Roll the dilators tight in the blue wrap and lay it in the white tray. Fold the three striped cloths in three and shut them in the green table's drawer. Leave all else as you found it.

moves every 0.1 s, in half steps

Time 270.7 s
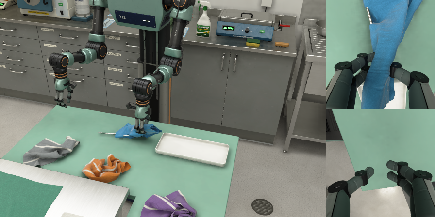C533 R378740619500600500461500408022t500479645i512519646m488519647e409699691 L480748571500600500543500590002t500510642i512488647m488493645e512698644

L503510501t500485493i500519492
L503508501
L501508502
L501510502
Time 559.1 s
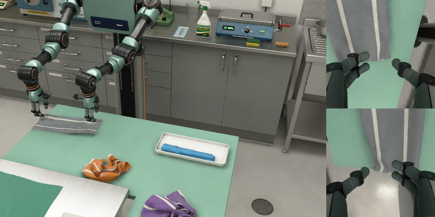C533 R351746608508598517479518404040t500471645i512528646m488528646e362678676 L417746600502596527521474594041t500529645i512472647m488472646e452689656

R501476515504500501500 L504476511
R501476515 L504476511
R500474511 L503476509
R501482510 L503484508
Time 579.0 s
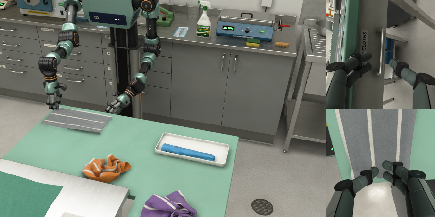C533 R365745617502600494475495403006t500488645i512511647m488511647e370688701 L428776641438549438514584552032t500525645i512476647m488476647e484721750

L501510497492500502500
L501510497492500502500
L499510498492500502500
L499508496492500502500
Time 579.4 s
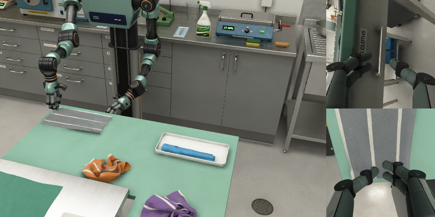C533 R365745617502600494475495403006t500488645i512511647m488511647e370688701 L428778640438543435513588547032t500525645i512476647m488476647e484721749

L498508494492500502500
L498508494492500500500
L499508496492500502500
L497508497492500502500
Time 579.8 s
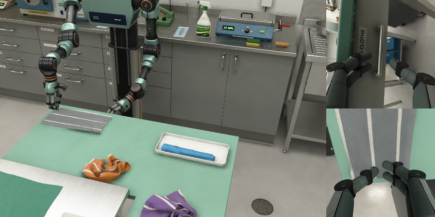C533 R365745617502600494475495403006t500488645i512511647m488511647e370688701 L428780639437539433511590542032t500525645i512476647m488476647e484722747

L497508497492500502500
L496508495492500502500
L498508494492500502500
L498506492
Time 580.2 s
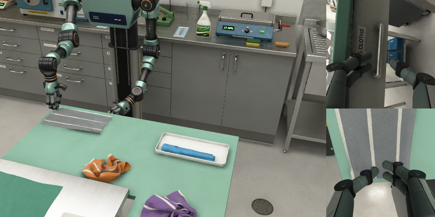C533 R365745617502600494475495403006t500488645i512511647m488511647e370688701 L428782637436534431510592537032t500525645i512476647m488476647e483722744

L496504493497500499500
L494502494497500499500
L494504494498500501500
L494506494498500501500
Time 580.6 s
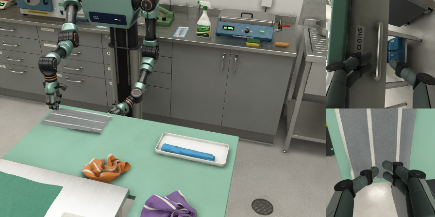C533 R365745617502600494475495403006t500488645i512511647m488511647e370688701 L427783635436534431510593536032t500525645i512476647m488476647e482722742

L494504494498500501500
L494502494
L492502494498500501500
L492502494
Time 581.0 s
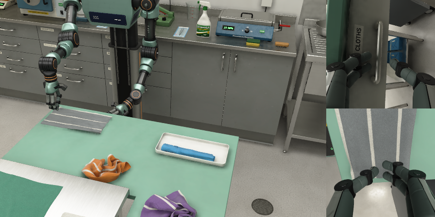C533 R365745617502600494475495403006t500488645i512511647m488511647e370688701 L425785634436532430510593534032t500525645i512476647m488476647e481722739

L492502494
L492500494
L492502494
L492502494498500501500
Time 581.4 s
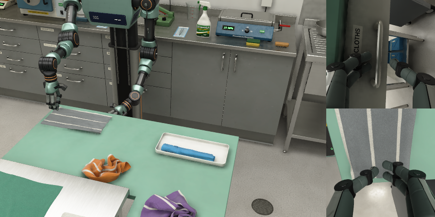C533 R365745617502600494475495403006t500488645i512511647m488511647e370688701 L423785632436532430509594534032t500525645i512476647m488476647e479722737

L492502494
L492500494
L492500494
L492502494
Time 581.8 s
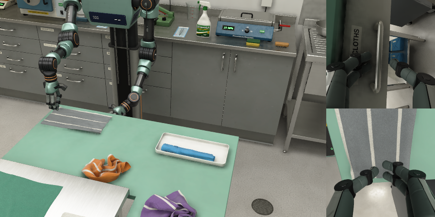C533 R365745617502600494475495403006t500488645i512511647m488511647e370688701 L422786630436531430509594534032t500525645i512476647m488476647e478722735

L491500492
L494500494498500501500
L494500495
L495500497
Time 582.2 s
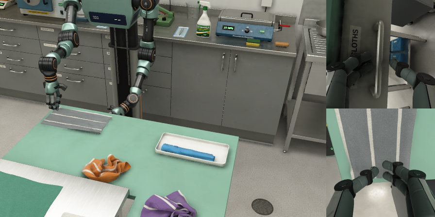C533 R365745617502600494475495403006t500488645i512511647m488511647e370688701 L420786629436531430509594533032t500525645i512476647m488477646e477722732

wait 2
L500498500
Lt500497500i500504500m500502500
Lt500495500i500506500m500504500
L501498502500498500500
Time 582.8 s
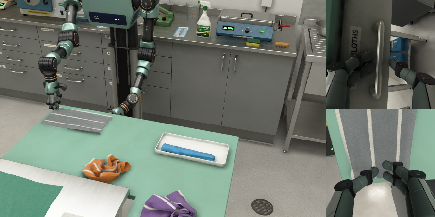C533 R365745617502600494475495403006t500488645i512511647m488511647e370688701 L420786629436531430509594533029t500524645i512478647m488478646e476722732

L501498504t500495500i500506500m500504500
Lt500495500i500506500m500504500
Lt500495500i500506500m500504500
Lt500495500i500506500m500504500
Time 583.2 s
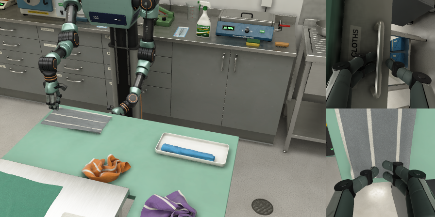C533 R365745617502600494475495403006t500488645i512511647m488511647e370688701 L420786629437531429509594533016t500517645i512485647m488483646e476722733

Lt500495500i500506499m500504500
Lt500495500i500506499m500504500
Lt500495500i500501500m500504500
Lt500495500m500504500
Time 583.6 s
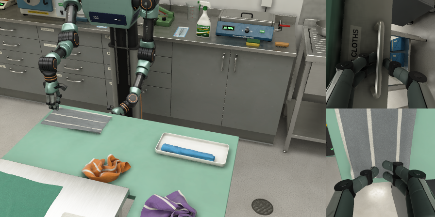C533 R365745617502600494475495403006t500488645i512511647m488511647e370688701 L420786629437531429509594533007t500512645i512489647m488487646e476722733

Lt500495500m500504500
Lt500495500m500504500
Lt500497500m500504500
Lm500504500
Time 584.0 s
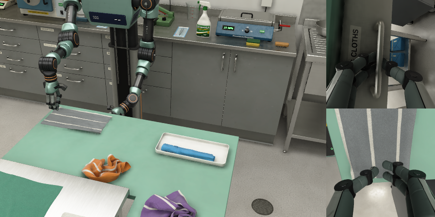C533 R365745617502600494475495403006t500488645i512511647m488511647e370688701 L420786629437531429509594533000t500506645i512489647m488492646e476722733

Lt500497498i500504498m500502499
Lt500491495i500509496m500506497
Lt500489494i500511495m500507496
Lt500489494
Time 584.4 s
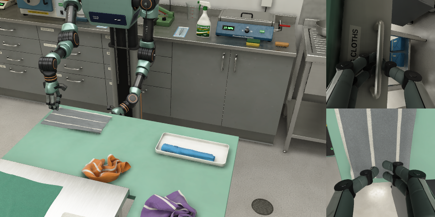C533 R365745617502600494475495403006t500488645i512511647m488511647e370688701 L420787629437531429509594533000t500503644i512491646m488495645e476722733

Lt500486493i500513495m500509496
L502496508t500484491i500515494m500511495
L503496510t500482489i500516492m500512493
L504496513t500480488i500518491m500513493
L505496517t500479486i500519490m500514492
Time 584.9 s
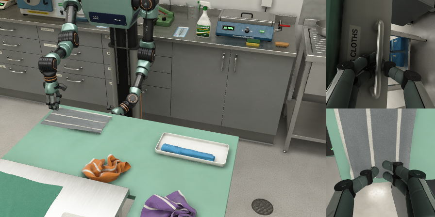C533 R365746617502600494474495403006t500488645i512511647m488511647e370688701 L420787629437531429509594533000t500502644i512491646m488497644e476722733

L506496519m500514493
L505496524
L506496525
L508496525i500520490
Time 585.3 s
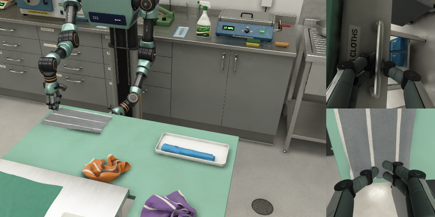C533 R365746617502600494474495403006t500488645i512511647m488511647e370688701 L420787631437531429508594533000t500502643i512491646m488498644e477722735

L507494521
L507494521
L506496519499500498500
L506496519
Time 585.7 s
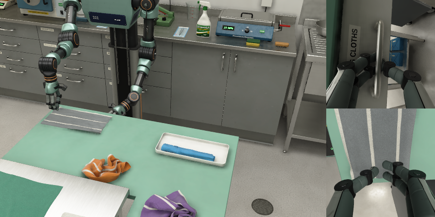C533 R365746617502600494475495403006t500488645i512511647m488511647e370688701 L421787634437531429509594533000t500502643i512492646m488498644e477722738

L506494519
L506494519
L505494517
L505494517
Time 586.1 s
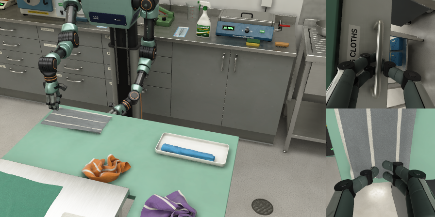C533 R365746617502600494475495403006t500488645i512511647m488511647e370688701 L422787636437531429509594533000t500502643i512492646m488498644e478722741

L504494520
L504494520
L506494519
L505494517
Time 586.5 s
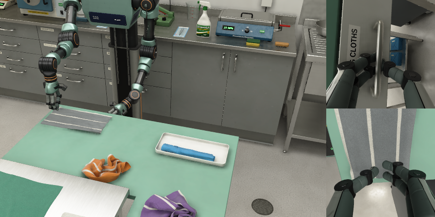C533 R365746617502600494475495403006t500488645i512511647m488511647e370688701 L423787638437531429509594533000t500502643i512492646m488498644e478722743

L505494517
L504494520
L504494520
L506494519
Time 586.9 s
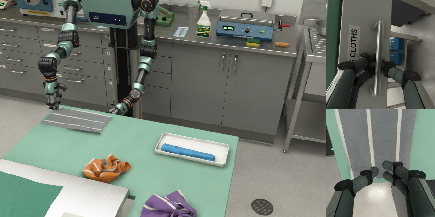C533 R365746617502600494475495403006t500488645i512511647m488511647e370688701 L423787641437531429509594533000t500502643i512492646m488498644e479722745

L505494517
L504494520
L504494520
L504494520
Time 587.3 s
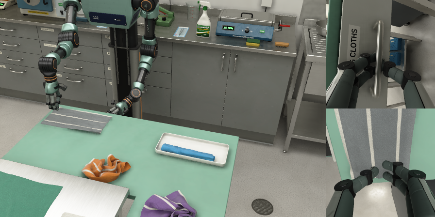C533 R365746617502600494475495403006t500488645i512511647m488511647e370688701 L424787644437531429509594533000t500502643i512492646m488498644e480722748

L503494518
L503494518
L504494520
L504494520
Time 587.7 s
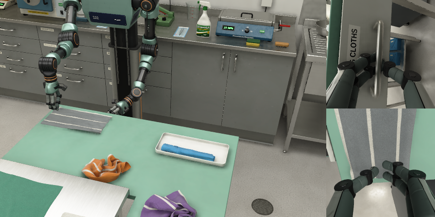C533 R365746617502600494475495403006t500488645i512511647m488511647e370688701 L425787646437531429509594533000t500501643i512492646m488498644e480721750

L504494520
L503494518
L503494518
L504494520
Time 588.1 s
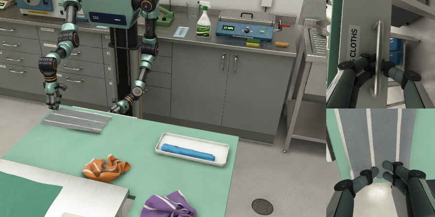C533 R365746617502600494475495403006t500488645i512511647m488511647e370688701 L425787648437531429509594533000t500502643i512492646m488498644e480721752

L504494520
L504494520
L504494520
L503494518
